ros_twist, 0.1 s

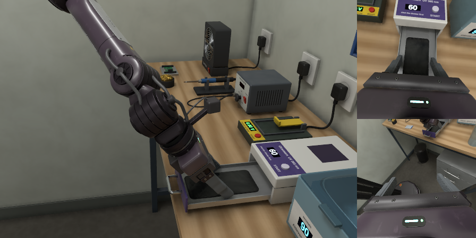R 465 -69 193, -17 77 -62, 97 3 -23, 110. L 578 411 29, 45 45 -77, 70 -71 0, 76. Camera 785 -47 441, -49 72 -49, 82 57 2

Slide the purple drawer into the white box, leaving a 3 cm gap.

right_twist: {linear: {x: 0.000, y: 0.000, z: 0.000}, angular: {x: 0.00, y: 0.00, z: 0.00}}
right_gripper: {position: 0.110}
left_twist: {linear: {x: -0.007, y: -0.018, z: 0.069}, angular: {x: 0.00, y: 0.00, z: 0.00}}
left_gripper: {position: 0.076}
